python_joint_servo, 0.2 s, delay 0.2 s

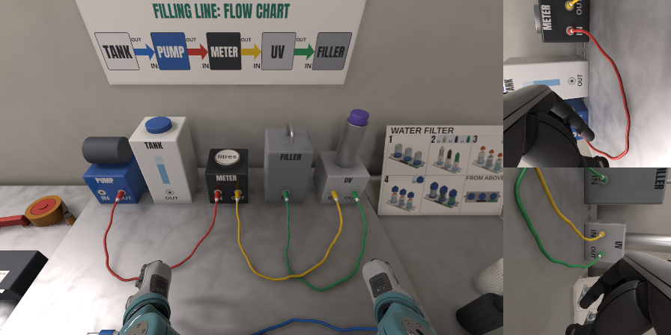R joints 9 47 -53 141 -30 -103 28, 335 -298 97, 17 -70 -69, 98 20 5, 12, tips 15 28 124, 15 67 125, 7 43 74. L joints 5 28 -53 136 -44 -107 16, 330 236 95, 14 71 -69, -99 16 -4, 13, tips 15 -27 125, 16 -67 125, 6 -43 74. Torso joints 355. Base. Head 0 41. Camera 136 0 599, 75 0 -66, 0 -100 0
right.servo_j([0.151, 0.820, -0.932, 2.453, -0.531, -1.801, 0.491])
right.gripper.move(0.012)
right.move_thumb(0.015, 0.028, 0.124)
right.move_index(0.015, 0.067, 0.125)
right.move_middle(0.007, 0.043, 0.074)
left.servo_j([0.095, 0.483, -0.925, 2.369, -0.773, -1.865, 0.279])
left.gripper.move(0.013)
left.move_thumb(0.015, -0.027, 0.125)
left.move_index(0.016, -0.067, 0.125)
left.move_middle(0.006, -0.043, 0.074)
torso.move(0.355)
base.move(0.000, 0.000, 0.000)
head.move(0.000, 0.716)

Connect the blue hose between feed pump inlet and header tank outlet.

right.servo_j([-0.087, 0.782, -0.894, 2.454, -0.741, -1.792, 0.539])
right.move_middle(0.007, 0.043, 0.073)
left.servo_j([-0.249, 0.495, -0.741, 2.414, -0.934, -1.694, 0.325])
left.move_index(0.015, -0.067, 0.126)
left.move_middle(0.006, -0.044, 0.073)
